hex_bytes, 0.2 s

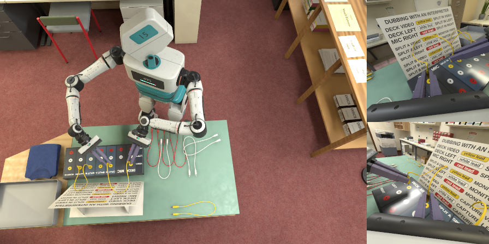R -404 1391 294, 63 49 -60, -69 0 -72, 11. L -276 1394 309, -38 51 -77, -90 0 44, 11. Base. Camera 1507, 2 93 37, 100 -2 0

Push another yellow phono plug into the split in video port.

7C57FE82F800800800FFF7C68018217FC81C7FCFF5800800800
